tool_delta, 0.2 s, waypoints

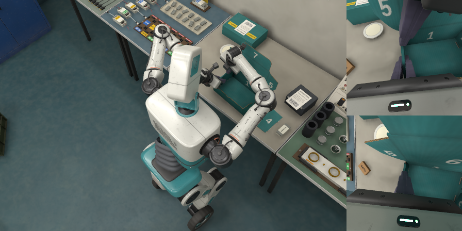R 183 1465 1143, -2 94 34, 63 27 -73, 0. L 148 1517 1123, 52 74 43, 65 -1 -76, 9. Base. Camera 1556, -8 86 51, 100 9 0

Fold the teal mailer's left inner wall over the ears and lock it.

R495509526496499500500 L499500503499499500499 B500500500
